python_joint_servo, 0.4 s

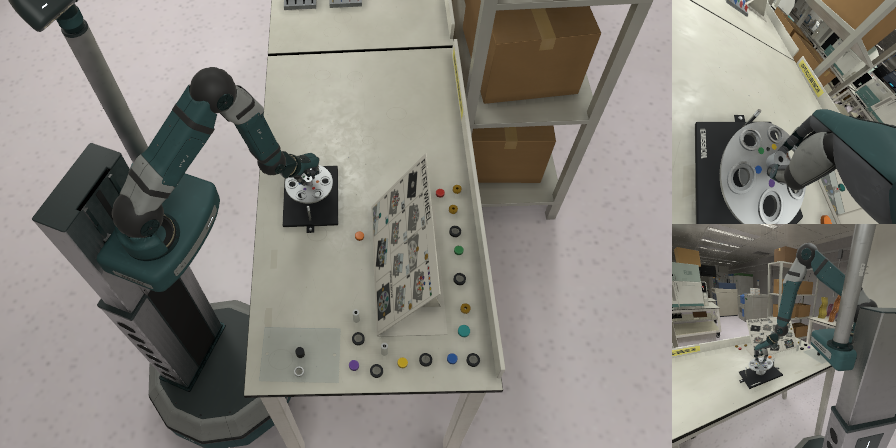R joints -63 46 124 -27 0, 261 437 997, 0 0 -100, 45 89 0, 8, tips 16 31 124, 15 63 125, 7 45 62. Torso joints 854. Base. Camera 857 -521 2565, -25 46 -85, 92 39 -6
arm.servo_j([-1.107, 0.796, 2.171, -0.472, 0.001])
arm.gripper.move(0.008)
arm.move_thumb(0.016, 0.031, 0.124)
arm.move_index(0.015, 0.063, 0.125)
arm.move_middle(0.007, 0.045, 0.062)
torso.move(0.854)
base.move(0.000, 0.000, 0.000)

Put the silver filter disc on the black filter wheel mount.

arm.servo_j([-1.108, 0.820, 2.161, -0.486, 0.001])
arm.gripper.move(0.000)
arm.move_thumb(0.018, 0.046, 0.119)
arm.move_index(0.018, 0.048, 0.120)
arm.move_middle(0.007, 0.044, 0.063)
